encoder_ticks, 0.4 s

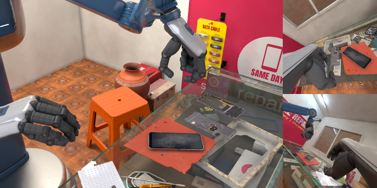R joints 18 53 -34 121 15 -12 43, 711 -140 111, 58 53 -61, 53 33 78, 41, tips 21 36 176, 29 97 178, 6 98 178, -18 99 173, -39 103 155. L joints 59 34 -42 96 40 -103 56, 818 244 140, -15 -10 -98, -93 -32 18, 18, tips 23 -36 157, 25 -89 155, 9 -61 103, -14 -57 92, -30 -56 83. Torso joints 451. Camera 1224 -500 603, -51 68 -53, 80 60 1
2249,2647,1656,3429,2220,1913,2537,41,21,36,176,29,97,178,6,98,178,-18,99,173,-39,103,155,2714,2433,1570,3140,2506,880,2681,18,23,-36,157,25,-89,155,9,-61,103,-14,-57,92,-30,-56,83,451

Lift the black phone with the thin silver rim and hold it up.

2088,2474,1761,3380,2081,2076,2446,43,21,34,177,29,98,178,6,98,178,-18,100,173,-39,103,155,2735,2366,1542,3039,2457,894,2710,16,24,-40,155,24,-93,156,9,-62,105,-14,-57,94,-30,-55,85,451
